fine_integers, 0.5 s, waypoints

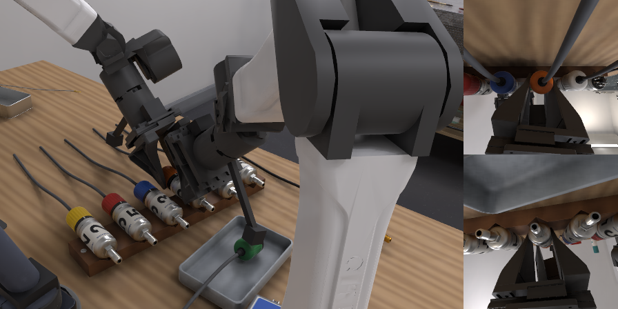R 299 13 836, 14 68 -72, -98 17 -3, 31. L 311 76 834, -3 -72 -69, 96 -22 19, 31. Camera -172 -339 1267, 73 45 -51, 57 -82 8
29862,1346,83567,-15980,18849,6107,3080,31054,7641,83361,19562,14398,-6497,3100

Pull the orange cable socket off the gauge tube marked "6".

29950,1452,83562,-15504,19246,6197,2080,31357,8029,83380,19250,14866,-6465,2098
